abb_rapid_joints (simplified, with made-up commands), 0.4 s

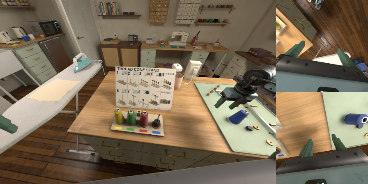R joints 133 82 -121 101 -90 82 31, 423 -515 166, 7 -2 -100, -21 -98 1, 64. L joints 132 89 -86 132 -69 111 -108, 280 396 311, 0 -1 -100, -43 90 -1, 110. Torso joints 478. Base. Camera 146 -8 566, 74 -7 -67, -10 -100 0
T_ROB_R: MoveAbsJ [133.2,81.7,-120.7,100.9,-89.6,81.6,30.8], v10, fine, tool0;
T_ROB_R: g_MoveTo 64.0;
T_ROB_L: MoveAbsJ [132.4,88.8,-86.2,131.7,-68.6,111.1,-107.6], v10, fine, tool0;
T_ROB_L: g_MoveTo 110.0;
Set_torso [478.4];
Set_base [0.0,0.0,0.0];

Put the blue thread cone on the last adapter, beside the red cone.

T_ROB_R: MoveAbsJ [129.3,81.5,-118.6,81.9,-86.5,83.6,11.8], v300, fine, tool0;
T_ROB_L: MoveAbsJ [132.4,88.7,-86.2,131.6,-68.7,111.1,-107.6], v10, fine, tool0;
Set_base [0.0,-0.1,0.0];
